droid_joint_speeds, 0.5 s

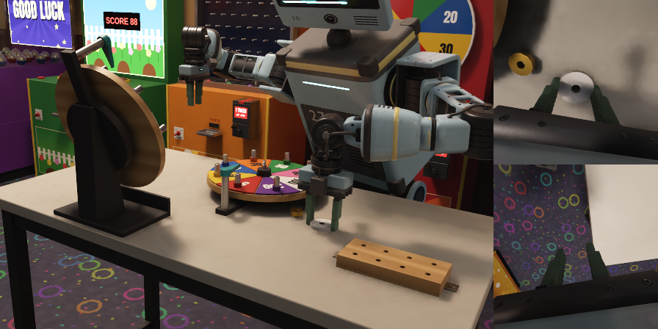R joints 146 99 -93 131 -77 110 -74, 302 -445 1005, 0 0 -100, 94 33 0, 34. L joints 111 56 -89 114 83 -86 75, 464 266 852, 1 0 -100, -28 96 0, 49. Torso joints 381. Base. Camera 1312 956 1304, -64 -71 -29, -75 66 3

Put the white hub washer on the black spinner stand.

[0.01, 0.00, 0.01, 0.00, 0.01, 0.01, 0.00, 0.69, 0.28, -0.09, 0.10, 0.07, 0.27, -0.23, 0.11, 0.64, -0.005, 0.000, 0.000, 0.000]
